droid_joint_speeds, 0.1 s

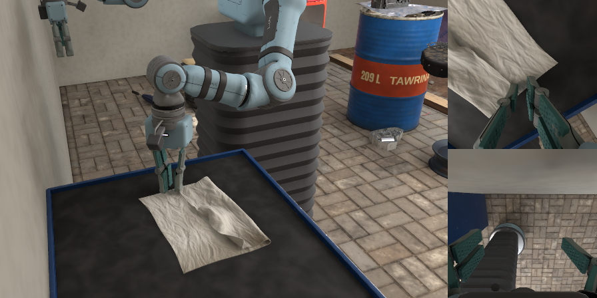R joints 70 0 45 0 -115 0, 553 -212 1126, 0 0 -100, 0 -100 0, 120. L joints 24 36 87 35 -109 -128, 399 412 984, 3 1 -100, 81 -58 2, 15. Torso joints 488. Camera 563 1139 1456, -32 -82 -47, -93 37 -2

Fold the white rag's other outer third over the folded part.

[-0.02, -0.01, 0.07, -0.01, -0.04, 0.00, 0.00, -0.01, 0.21, 0.12, 0.35, -0.02, 0.63, 0.84, 0.000]
